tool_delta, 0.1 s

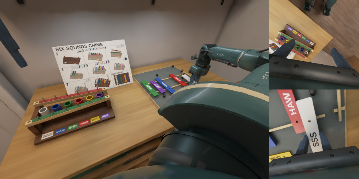R 386 391 573, -1 100 5, 93 -1 38, 34. L -240 72 130, 0 100 0, -67 0 -75, 110. Base. Head -48 38. Camera 441, 0 62 78, 100 0 0

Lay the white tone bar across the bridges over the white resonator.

R504458471500499500492 L500501500 B500500500 E501500
